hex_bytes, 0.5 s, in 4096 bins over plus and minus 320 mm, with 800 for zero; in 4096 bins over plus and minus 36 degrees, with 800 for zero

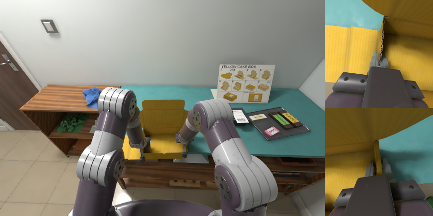R 131 718 478, 10 87 49, 99 -14 5, 22. L -111 724 450, 0 88 47, 100 1 -2, 7. Base. Camera 1544, 0 69 72, 100 0 0

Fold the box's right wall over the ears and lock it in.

8087FC7FE82580A81AD5E802802803800800800FFF800800800
